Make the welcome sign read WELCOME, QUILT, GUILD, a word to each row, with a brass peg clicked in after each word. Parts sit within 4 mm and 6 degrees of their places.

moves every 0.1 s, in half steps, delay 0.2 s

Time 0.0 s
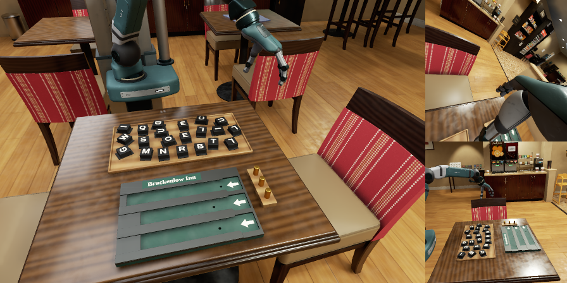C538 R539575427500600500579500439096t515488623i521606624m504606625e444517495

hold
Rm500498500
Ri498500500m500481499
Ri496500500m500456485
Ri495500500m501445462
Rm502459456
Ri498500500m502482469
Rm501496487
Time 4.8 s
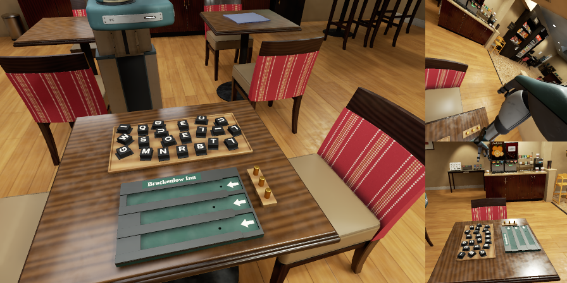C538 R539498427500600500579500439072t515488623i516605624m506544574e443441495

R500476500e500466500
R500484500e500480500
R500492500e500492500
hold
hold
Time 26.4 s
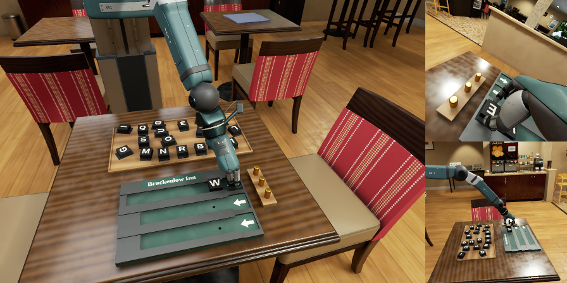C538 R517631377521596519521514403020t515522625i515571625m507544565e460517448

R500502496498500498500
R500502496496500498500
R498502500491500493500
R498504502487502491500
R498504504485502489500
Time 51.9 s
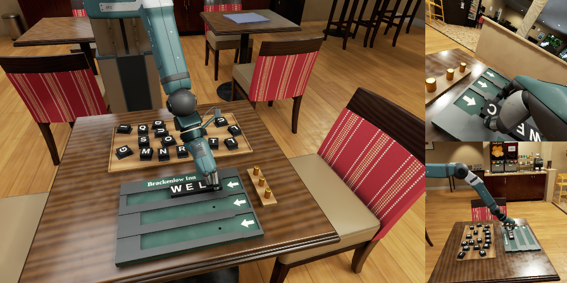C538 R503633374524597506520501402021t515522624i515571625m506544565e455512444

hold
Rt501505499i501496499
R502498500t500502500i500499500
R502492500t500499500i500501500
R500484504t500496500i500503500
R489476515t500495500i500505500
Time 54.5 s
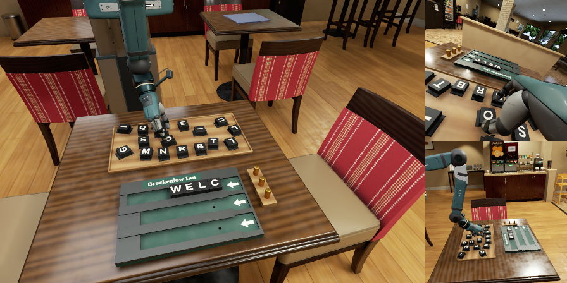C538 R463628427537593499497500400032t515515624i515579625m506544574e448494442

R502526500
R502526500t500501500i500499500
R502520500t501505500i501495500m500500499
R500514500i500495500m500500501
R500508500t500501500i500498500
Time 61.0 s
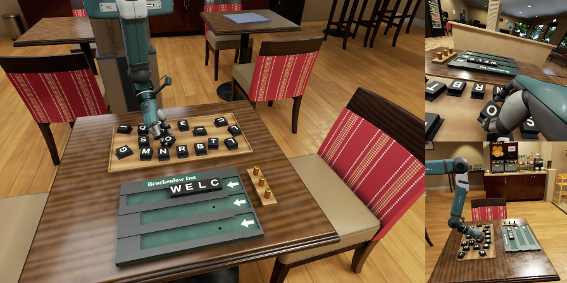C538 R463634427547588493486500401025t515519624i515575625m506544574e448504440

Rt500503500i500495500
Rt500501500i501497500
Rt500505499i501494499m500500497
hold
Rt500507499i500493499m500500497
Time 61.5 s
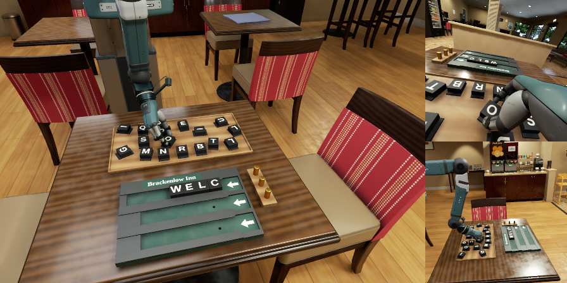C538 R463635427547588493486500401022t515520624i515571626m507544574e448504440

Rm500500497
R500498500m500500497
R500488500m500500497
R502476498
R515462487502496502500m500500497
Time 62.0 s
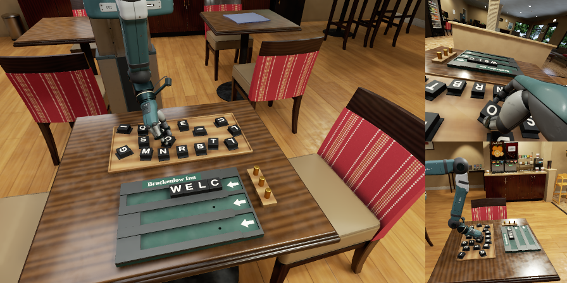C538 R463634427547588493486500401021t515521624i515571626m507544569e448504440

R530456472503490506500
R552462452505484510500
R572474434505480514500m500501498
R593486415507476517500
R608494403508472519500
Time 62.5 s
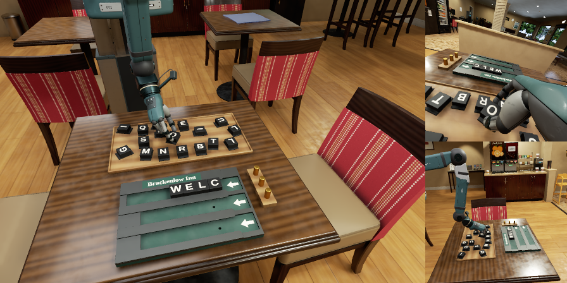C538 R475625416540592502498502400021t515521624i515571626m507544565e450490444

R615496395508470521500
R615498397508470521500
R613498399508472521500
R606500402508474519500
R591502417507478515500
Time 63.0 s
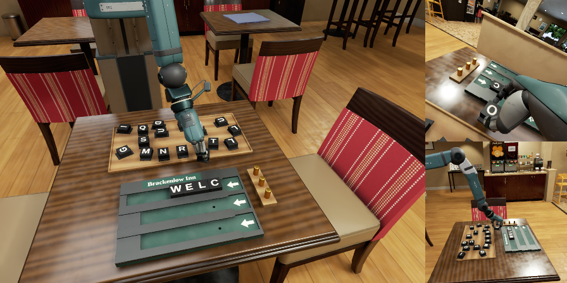C538 R504625391519597517522512403022t515521624i515571626m507545564e458494447

R574506432505482512500
R550508454501488508500
R530508472500494504500
R513506487500498500500
hold
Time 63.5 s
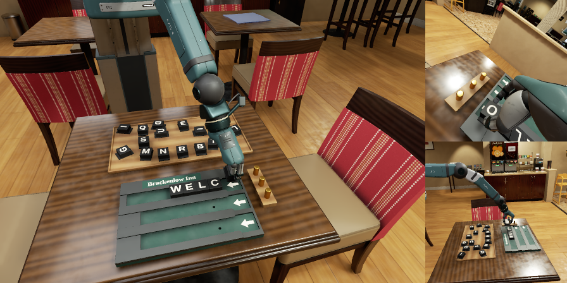C538 R518626378508597522533518407022t515521624i515571626m507545564e461514448

hold
hold
R502508498502498502500
R504518496504496504500
R502520496
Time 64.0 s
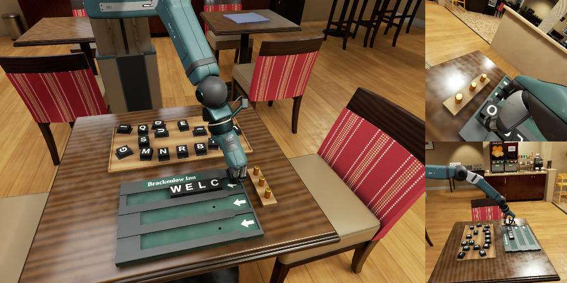C538 R518627377508597522533519407022t515521624i515571626m507545564e461517448

R500516498
R500510498500500500500
R500506498
R500502496498500500500
R500502496496500498500
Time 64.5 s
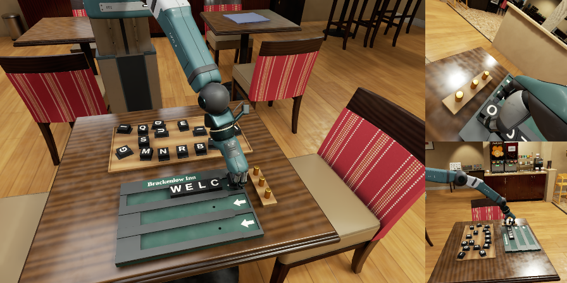C538 R519631377506597524534521408022t515521624i515571626m507545564e461524449

R498504498491500493500
R496504504487500491500
R492506505483500489500
R492506505483500491500
R490506503489498493500
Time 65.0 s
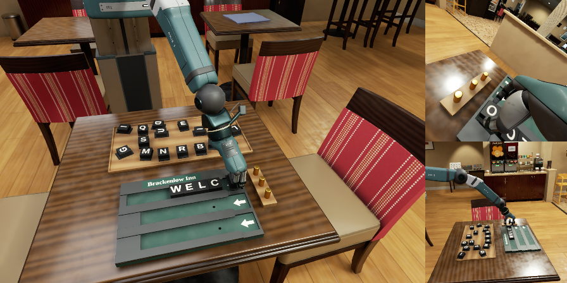C538 R518632377513598513535508407022t515520624i515570626m507545564e461519448

R492506501492498497500
R492506501
R492506501496500500500
hold
hold
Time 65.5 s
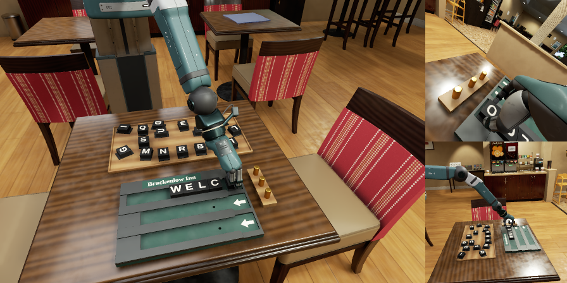C538 R516633377515599508536502407022t515521624i515570626m507545564e461516448

R500502500500500500500
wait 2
R492500497500500502500
R482498497502498504500
R468498493500498506500
R459500491500500506500
R457502490
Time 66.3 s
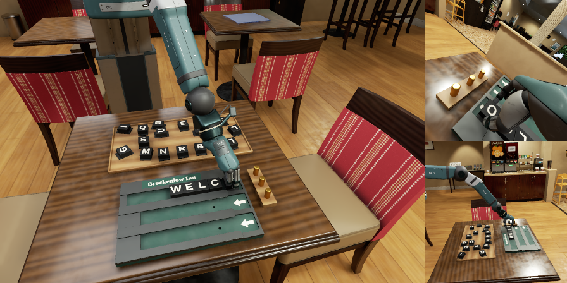C538 R514632376514599508537502407022t515521624i515570626m507545564e459515447

R463500491498500504500
R470500494
R478500494500500504500
R488500497
hold
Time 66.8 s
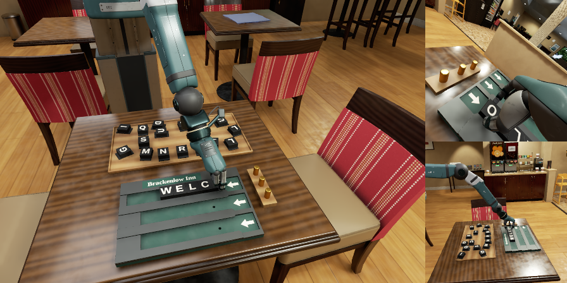C538 R504633374510599506537502407022t515521624i515570626m507545564e456512445

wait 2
R500500500500500500500t500504499i500497499
Rt499500500i500499500
R500494500t500498500i500502500
R498484502t500496500i500504500
R485476511500502500500t500492500i500510500m500499502
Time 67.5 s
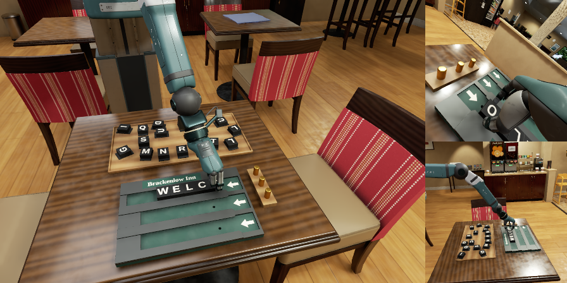C538 R503632374510599506537503407023t515520624i515571626m507545564e456512445

R470474520500504498500t500495500i500508500m500499505
R449482534500508498500i500504500m500499507
R428492546500510498500m500500506
R407498559500514496500m500500505
R394500569500516496500
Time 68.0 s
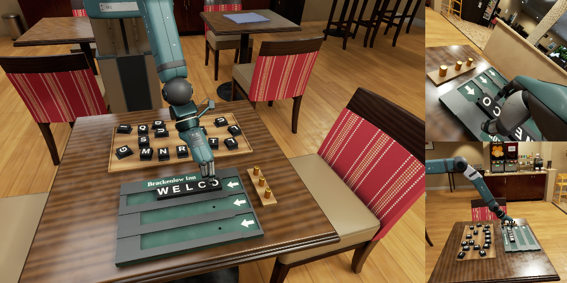C538 R491628382512599505531501405033t515514624i515580626m507544572e453500444

R385500575500518496500
R383500575500520496500
R386502573500522496500
R390502569500522496500
R405502560500520498500
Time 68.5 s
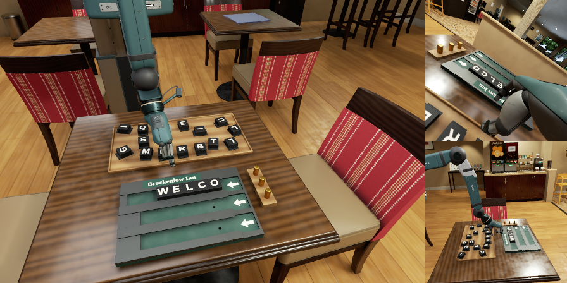C538 R462627401517599502513500401033t515514624i515579626m507544574e443490441

R424502548500516498500
R447502532502512500500
R466500519502508500500
R483500509500504500500
hold
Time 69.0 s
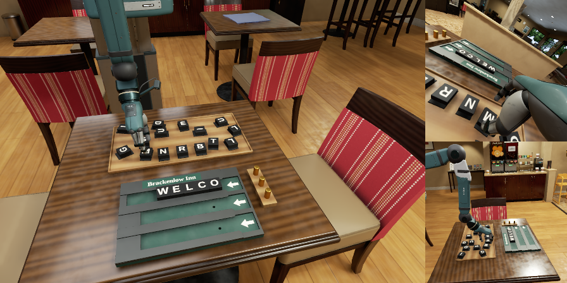C538 R448627410518598500502500400033t515514624i515579626m507544574e434488438

hold
R500500500
R500502500
R500510500
R500520500t500501500i500499500
R500526500500498502500t501505500i501495500m500500499
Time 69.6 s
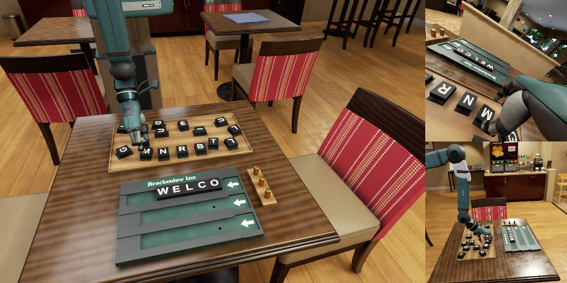C538 R447628411518598500502500400033t515514624i515579626m507544574e434489438

R500526500t500504500i500496500m500500501
R500520500t500504500i500496500m499500500
R500514500t500503500i500495500
R500508500t500504500i500494500
Rt500504500i500494500
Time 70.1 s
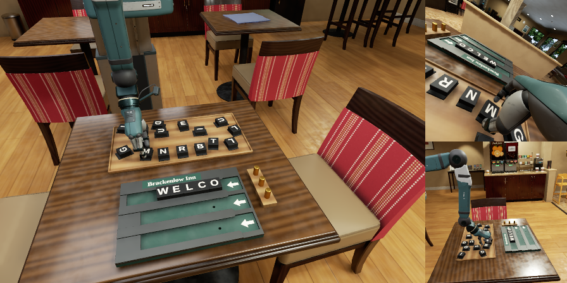C538 R447634411518598500503500400025t515518624i515574626m506543574e434495437

Rt500504500i500495500m500500501
Rt500502500i500496499
Rt500506499i500493498m501500498
Rm501500497
Rt500508499i501492499m500500497
Rm500500497
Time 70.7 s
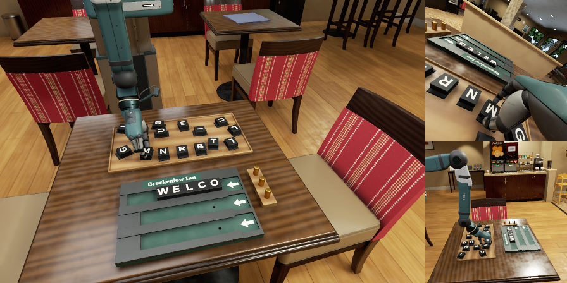C538 R447634411518598500503500400021t515520624i515569625m507543572e434495437

Rm500500497
R500488500m500500497
R502472498
R513456493502498500500t501507499m500500497
R527448486502496498500
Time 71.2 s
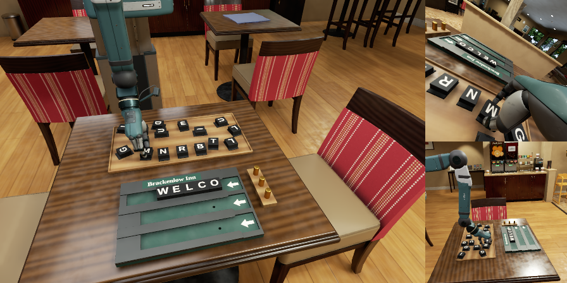C538 R447633411518598500503500400021t515521625i515569626m507543568e434493437

R548452476502494498500
R569466466504490498500m500501498
R592482453506488499500
R609494445506488497500
R619500442506488497500
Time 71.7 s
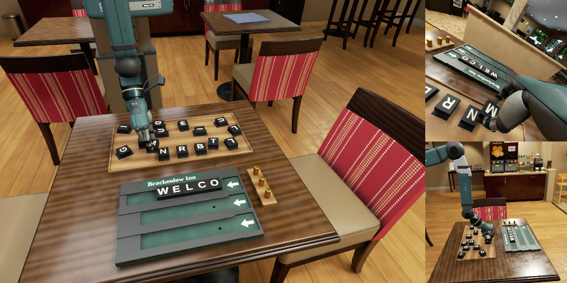C538 R459622405519598504508502400021t515521625i515569626m507544565e441483442

R623500440508490497500
R624498438508492497500
R622498438506492497500
R617500441506492499500
R609504447506494499500
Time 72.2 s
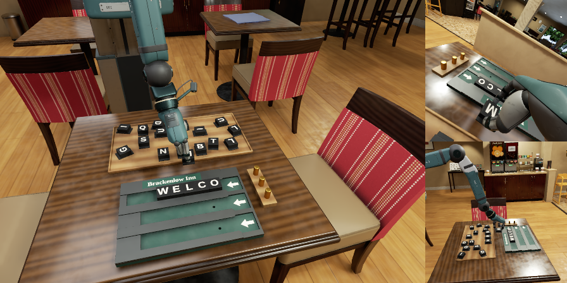C538 R493622388520597513518509402021t515521625i515569626m507544564e453491445

R590514457504496498500
R571524466502498498500
R548526476
R527520484500500498500
R513512493
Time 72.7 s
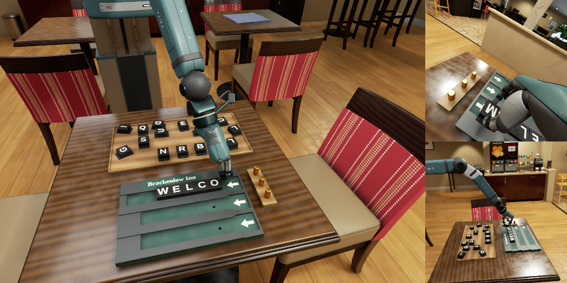C538 R514626377520596518522514403021t515521625i515569626m507544564e460509447

hold
hold
hold
R500510498502500502500
R500518498504498504500
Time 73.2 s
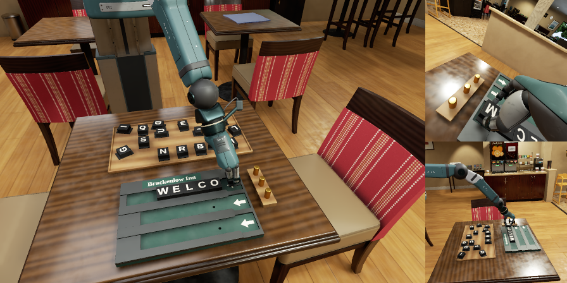C538 R516627377520596518522513403021t515521625i515569626m507544564e460513447

R500522498504498504500
R500516500
R500510498
hold
R500502496498500498500
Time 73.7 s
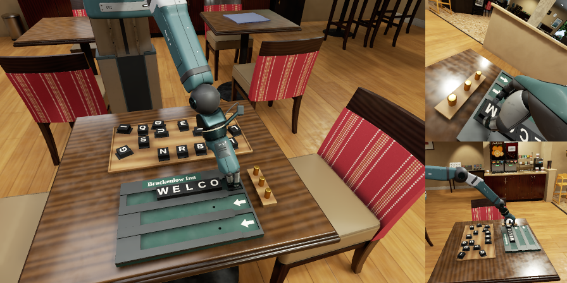C538 R516631376518596520522516404021t515521625i515569626m507544564e460519448

R500502496494500496500
R498504498491500493500
R498504502487500491500
R498504506487502489500
R498506506489502491500
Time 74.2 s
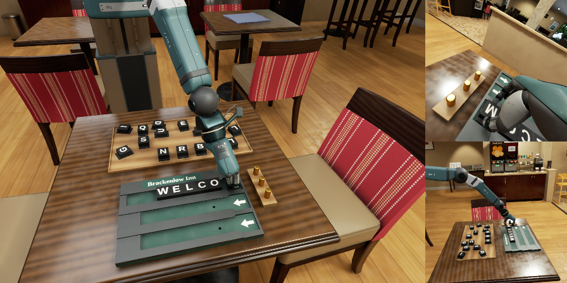C538 R516632376522597514523509403022t516519625i515568626m507544564e460518447

R500506504493500493500
R500504502496500498500
R496504502
R490502499500500502500
R486500499
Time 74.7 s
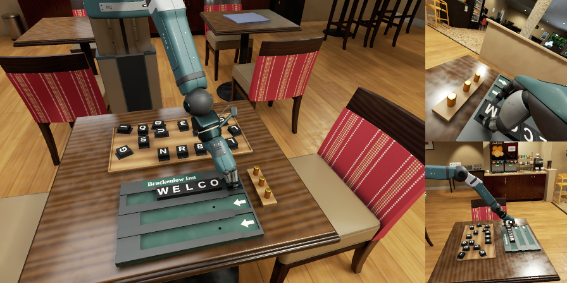C538 R516633376527596508522502403022t516520625i515568626m507544564e460516447

R484500497500500502500
R472500494500500504500
R460500493500500506500
R457500490500500506500
R463500491500500506500
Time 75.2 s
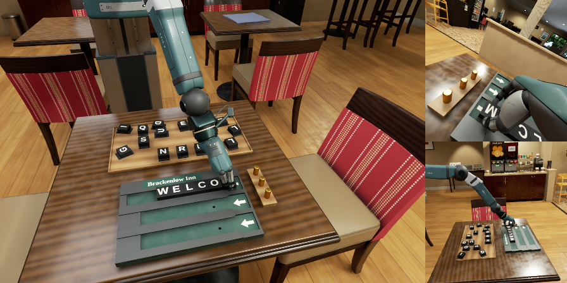C538 R511633375525597507522502403022t516520625i515568626m507544564e458514446

R470500494
R480500496
R488500497500500502500
hold
hold
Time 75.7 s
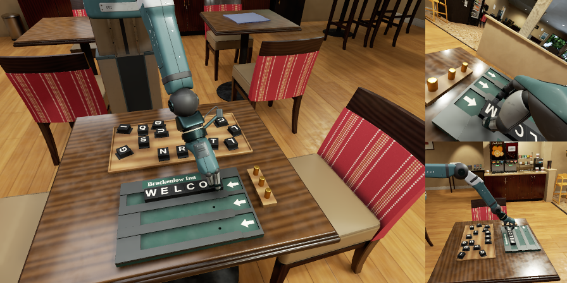C538 R503633374521597507522502402022t516520625i515568626m507544564e455512444

hold
R500502500t499504499i500497499
R502500502t500501500i500499500
R502494502t500498500i500502500
R500484504t500496500i500504500
R495476516t500491500i500512500m500499502
R489474531t500495500i500510500m500499506
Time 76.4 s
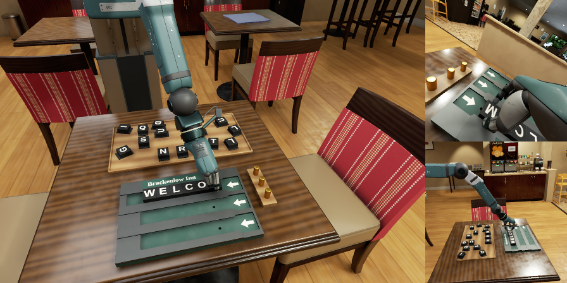C538 R503631374521597507522503403025t515518625i515571626m507544564e455510444

R479482554500500498500t500498500i500506500m500499507
R472492576t500501500m500500506
R461498603500498498500i500499500m500500504
R456500621t500501500
R453500633500496498500m500500502
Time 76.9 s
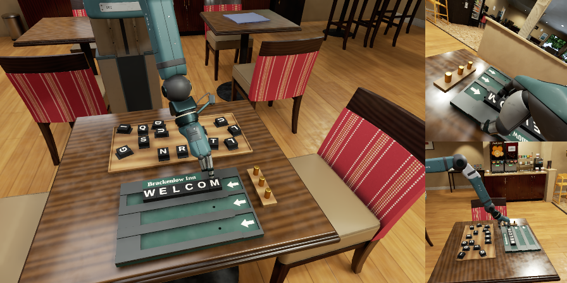C538 R497628390522597507523502403033t515513625i515580626m507543572e456497446

R450502638500496498500
R448502642500496496500
R450502640500496496500
R453502633500494496500
R456504623500494498500
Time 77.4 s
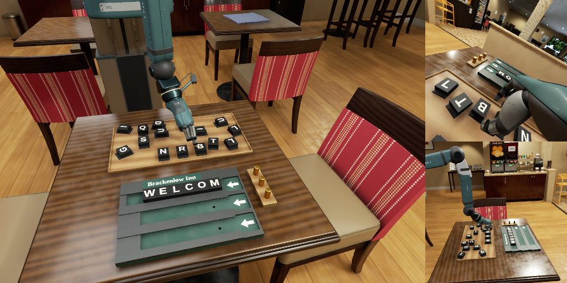C538 R483627425525597506526500403032t515514625i515579626m507543574e459489449

R463504603502494498500
R473502582502496498500
R483502557502496498500
R489502535
R495502516500498500500
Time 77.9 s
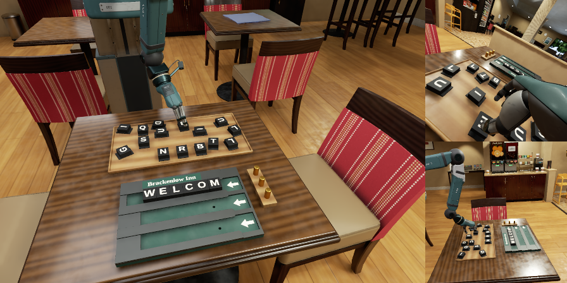C538 R474628450526596508530500405032t515514625i515579626m507543574e464493452

R500500506
hold
hold
R500510500
R500520500t500501500i500499500
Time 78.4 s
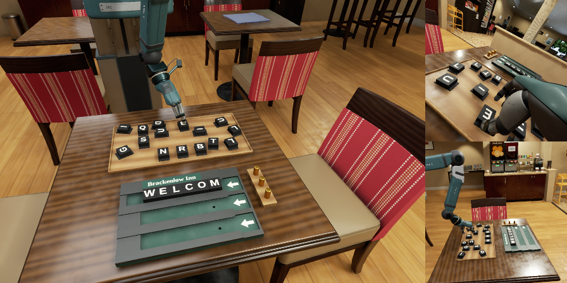C538 R474628451526596508531500405032t515514625i515579626m507543574e465494452

R500526500t500505499i500495499m500500499
R502526498500498502500t500504500i500496500m500501500
R500520498t500504500i500496500
R500514500t500503500i500496500
R500508500t500504500i500494500
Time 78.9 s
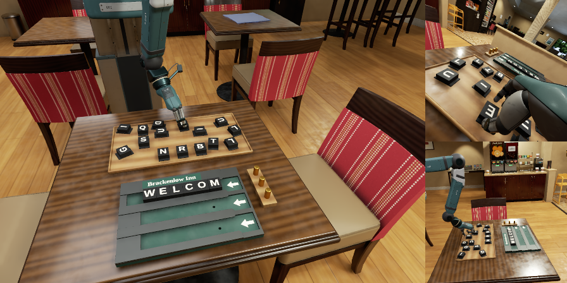C538 R474634451525596508532500405026t516518624i515575626m507544574e465500451

R500504500t500504500i500494500
Rt500504500i500495500
Rt499502499i500497499
Rt500506499i501493498m500500497
hold
Rt501507499i501493499m500500497
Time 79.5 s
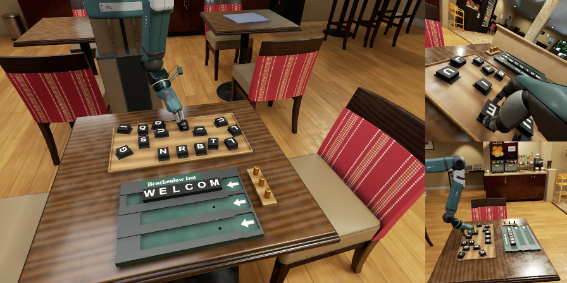C538 R474635451526596508532500405021t515521624i515570625m507544574e465501451

Rm500500497
R500498498m500500497
R505488490t500507499m500500497
R512474477502502500500
R526456456502504500500m500500497
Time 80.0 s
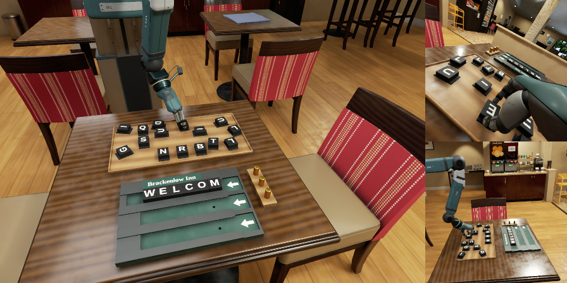C538 R474634451525596508532500405021t516521624i515570625m507544568e465500451

R537448435504504502500
R552454408504504502500
R564466385506506502500
R573480370506506502500
R575492364506504504500
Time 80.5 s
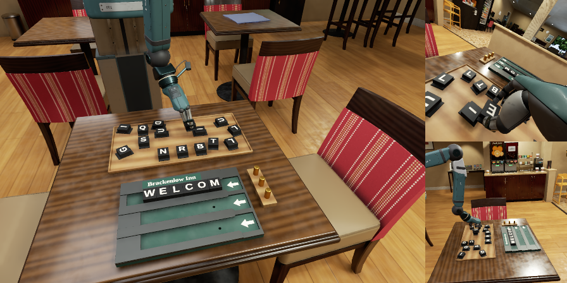C538 R486623431525596511528504404021t515521624i515570625m507544566e461484452

R576498360506504504500
R576500360506504502500
R571500367506504502500
R567504375506504502500
R555514394504504502500
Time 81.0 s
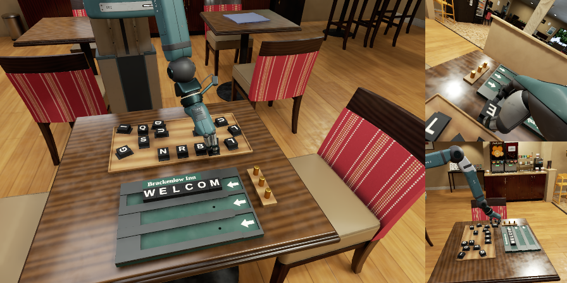C538 R508622393521596516523511403021t515521624i515570625m507544566e460492449

R543524417
R529526446500502500500
R517524467500502500500
R505514484
R500506496
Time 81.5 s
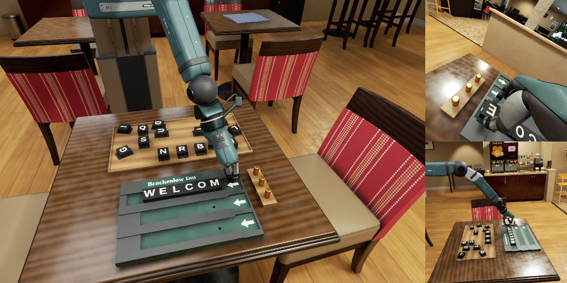C538 R517627377520596518521514403021t515521624i515570625m507544566e460512447

hold
Rt501507499m500500499
R500502500
R500510500
R500520500500502498500
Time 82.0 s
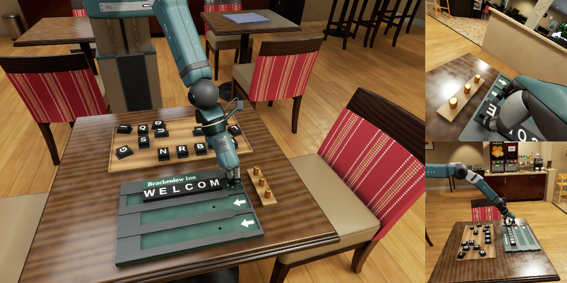C538 R517628377521596518521513403021t515521624i515570625m507544565e460513447

R502520500
R500518500
R500510498
R500506498
R500502496498500498500
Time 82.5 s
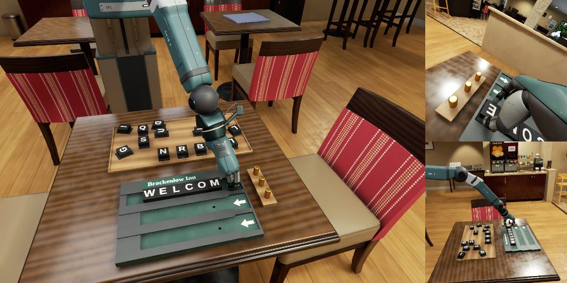C538 R517632376522596518521513403021t515521624i515570625m507544565e460518448

R500502496494500498500
R498502498491500493500
R498504502487500491500
R498506504485502489500
R498506506487500491500
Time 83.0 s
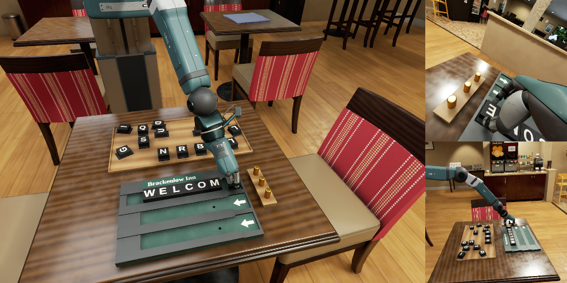C538 R517632376526596512521506402022t516520624i516568625m507544565e460517448

R498504504492500495500t502508499i500496499
R496504502
R492504499
R488502497
R484500497500500502500
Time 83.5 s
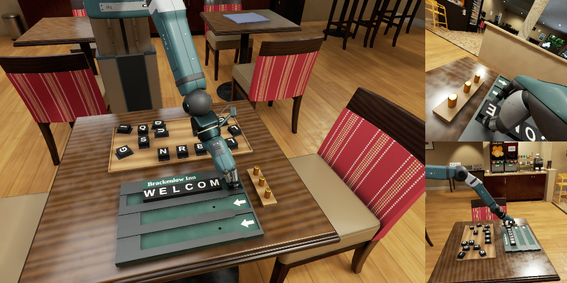C538 R516633377530595506521499402021t517520624i515569625m507544565e460516447

R480498494
R467498491500500504500t499508499
R451498488500500506500
R447500488497500508500
R453500488498500506500
